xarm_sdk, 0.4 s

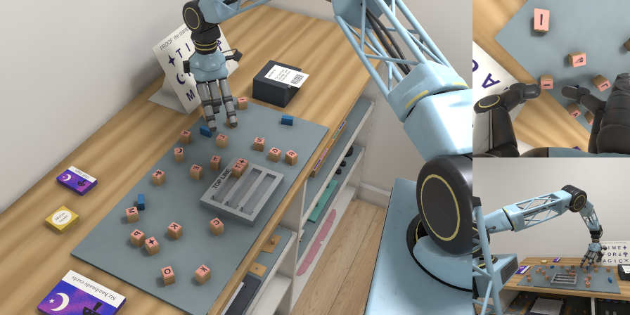R 704 -543 59, -4 6 -100, -65 75 7, 35, tips 0 -31 158, 30 121 161, 0 28 160, -30 125 157. Base. Camera 199 599 996, 26 -69 -67, -94 -35 0
arm.set_servo_cartesian([704.4, -542.5, 58.8, 175.7, 0.4, -139.1])
arm.set_gripper_position(195)
arm.move_thumb(0.0, -30.5, 157.5)
arm.move_index(30.3, 120.8, 160.5)
arm.move_middle(0.0, 27.7, 160.2)
arm.move_ring(-30.3, 124.6, 157.0)
base.move(0.0, 0.0, 0.0)

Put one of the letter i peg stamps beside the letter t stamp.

arm.set_servo_cartesian([709.7, -548.3, 56.5, 176.2, 0.2, -135.1])
arm.set_gripper_position(196)
arm.move_thumb(0.0, -30.4, 157.6)
arm.move_index(30.3, 125.3, 156.1)
arm.move_middle(0.0, 27.8, 160.1)
arm.move_ring(-30.3, 124.9, 157.3)
